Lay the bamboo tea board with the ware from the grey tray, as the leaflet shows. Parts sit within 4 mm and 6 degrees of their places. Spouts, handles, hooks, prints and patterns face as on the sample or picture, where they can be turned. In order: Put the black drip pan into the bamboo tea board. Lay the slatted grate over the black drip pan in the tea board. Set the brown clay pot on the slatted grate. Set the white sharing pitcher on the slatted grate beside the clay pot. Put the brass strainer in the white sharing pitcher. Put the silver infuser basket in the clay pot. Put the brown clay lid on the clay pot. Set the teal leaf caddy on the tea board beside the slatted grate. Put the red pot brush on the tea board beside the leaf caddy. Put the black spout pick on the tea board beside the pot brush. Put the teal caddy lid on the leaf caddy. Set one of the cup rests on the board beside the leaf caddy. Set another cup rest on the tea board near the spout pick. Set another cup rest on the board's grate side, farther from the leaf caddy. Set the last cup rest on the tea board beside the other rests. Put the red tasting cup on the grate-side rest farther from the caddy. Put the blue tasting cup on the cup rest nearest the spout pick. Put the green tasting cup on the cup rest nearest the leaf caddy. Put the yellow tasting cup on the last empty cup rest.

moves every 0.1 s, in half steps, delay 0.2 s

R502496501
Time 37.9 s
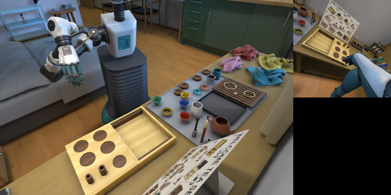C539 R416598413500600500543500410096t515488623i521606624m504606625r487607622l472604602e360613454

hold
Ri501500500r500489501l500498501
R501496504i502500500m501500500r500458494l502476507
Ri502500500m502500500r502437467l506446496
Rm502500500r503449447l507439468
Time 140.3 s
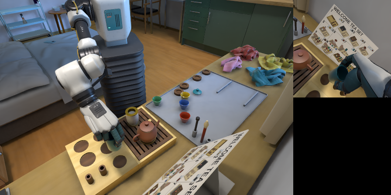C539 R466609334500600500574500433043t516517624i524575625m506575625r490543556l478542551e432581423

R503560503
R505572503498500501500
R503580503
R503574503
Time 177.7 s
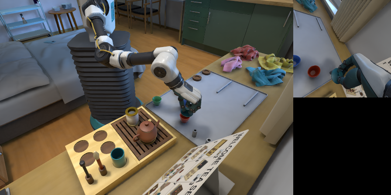C539 R530617369500600500597500477007t514532624i525554626m506555625r490543556l478542551e445580425

B475476445
B479480454
B484485467
B490491480
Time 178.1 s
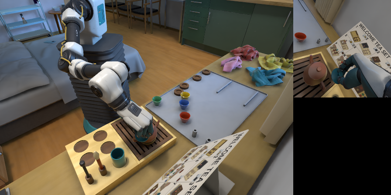C539 R484617342500600500592500460007t515532624i524555626m506554625r490543556l478542551e411580412

hold
hold
hold
hold
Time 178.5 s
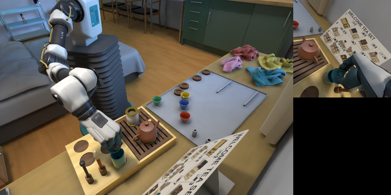C539 R465617334500600500589500454007t515532624i524555626m506554625r490543556l478542551e397581408

hold
hold
hold
hold
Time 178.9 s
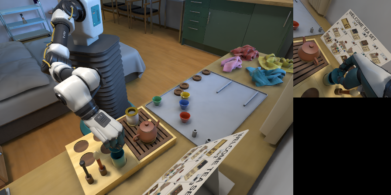C539 R467617334500600500589500454007t515532624i524555626m506554625r490543556l478542551e398580408

R499514504499500498500
R501532502498500494500
R498540501498500494500
R498532501498500494500
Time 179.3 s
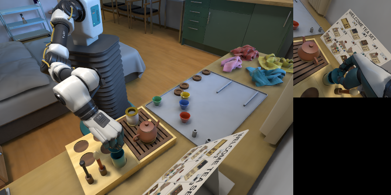C539 R466618334500600500589500454007t515532624i524555626m506554625r490543556l478542551e398581408

R499522502
R499516504
R499508504
R497504505
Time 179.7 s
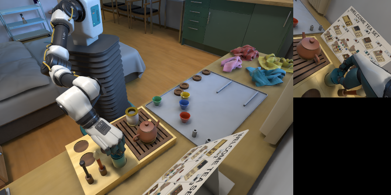C539 R467626333504600500589496454007t515532624i524555626m506554625r490543556l478542551e397583409

hold
R497498503
hold
hold
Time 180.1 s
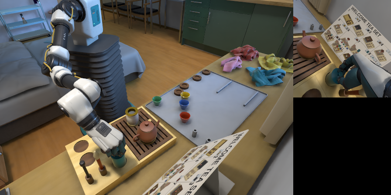C539 R467628334504600499589496454007t515532624i524555626m506554625r490543556l478542551e397584410

hold
Rt501506499i499496499m500499500
Rt500501500i500500501m500500501
Rt500498500i500502500m500502500
Rt500496500i500504500m500505500
Rt500490500i500515499m500514500r500499502l500499501
Rt500478500i500523499m500526500r500500504l501498505
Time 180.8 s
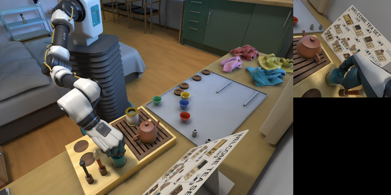C539 R467628333504600499589496454010t515530624i524556627m506554625r490543556l478542551e397584410

Rt500480500i499524499m500528500r500499505l500499503
R499494504t500488500i500517500m500518500r500497505l501498505
Ri500508500m500506500r500497504l501499504
Ri500502500r500498503
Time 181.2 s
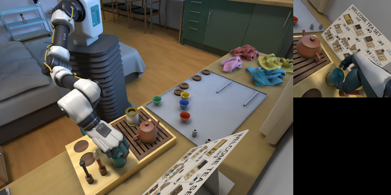C539 R467628333504600500589496454051t515512625i524577625m506579625r490542560l478541555e397584410

Rr500500502
Rr500500502l500500502
hold
Rr500500501
R499484504
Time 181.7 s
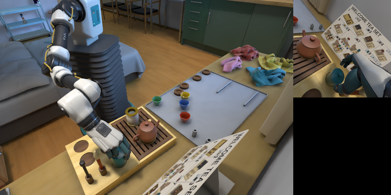C539 R467628333504600499589496454061t515508625i523585625m506585625r490540565l479539560e397584410

R499466504
R507450519500496500500
R522442544500492500500
R539448570500486500500
R553462592500482500500
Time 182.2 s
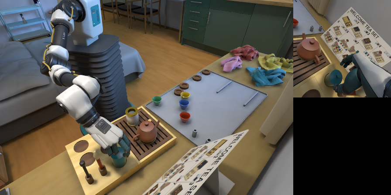C539 R467624334504600499589496454061t515508625i523585625m506585625r490540566l478539560e396583409

R562480602500480500500
R565492605501480502500
R565498605501480502500
R562502604500480500500
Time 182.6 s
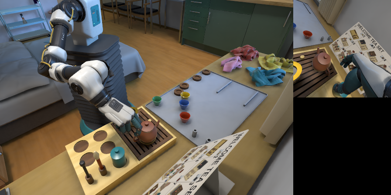C539 R477616351504600499594496465061t515508625i523585625m506585625r490540566l478539560e394585410

R562508604500480500500
R562512604502480499500
R564512603502480499500
R564514601500478500500
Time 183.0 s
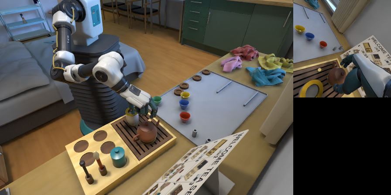C539 R491617371503600500598497478061t515508625i523585625m506585625r490540566l478539560e402594417

R562516604501478502500
R562518604501480502500
R562520604500480500500
R562520602498480501500
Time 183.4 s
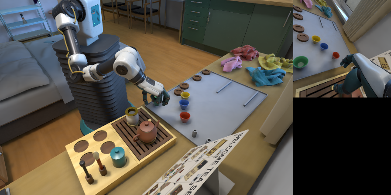C539 R504621392502600501600498493061t515508625i523585625m506585625r490540566l478539560e415603428

R562522602498480501500
R562522602500480500500
R561526600500480500500
R561526598500480500500
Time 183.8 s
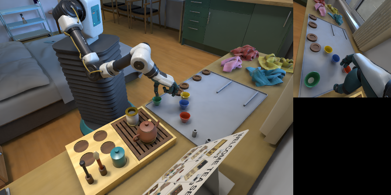C539 R517625412501600500600498507061t515508625i523585625m506585625r490540566l478539560e429609444

R561528600500480500500
R562526602498480501500
R560530602498480501500
R561530600500482500500
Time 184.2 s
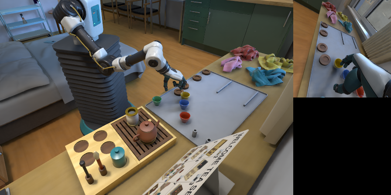C539 R530632432501600501598499521061t515508625i523585625m506585625r490540566l478539560e440609460

R558534596500482500500
R558534594500482500500
R548536580498484501500
R534532559499488498500
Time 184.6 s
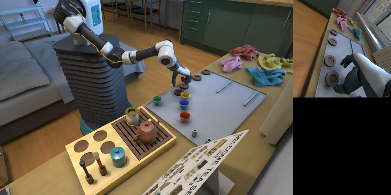C539 R542639452500600501594500534061t515508625i523585625m506585625r490540566l478539560e450604473

R520522536499494498500
hold
hold
hold
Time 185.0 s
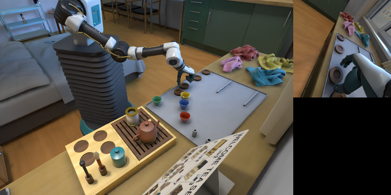C539 R550646464500600500591500542061t515508625i523585625m506585625r490540566l478539560e455599479

hold
hold
hold
R498498501
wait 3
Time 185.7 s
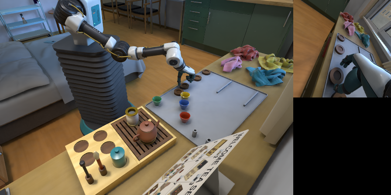C539 R551646464500600500591500542061t515508625i523585625m506585625r490540566l478539560e455598479

R499504502
R499514502500498500500
R499518502
R501518502
R499512502
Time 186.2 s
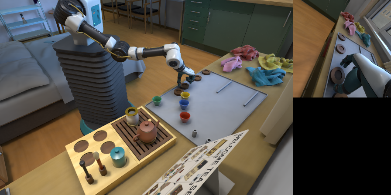C539 R550648465500600500590500543061t515508625i523585625m506585625r490540566l478539560e455598479

R499508502
R498502501
hold
hold
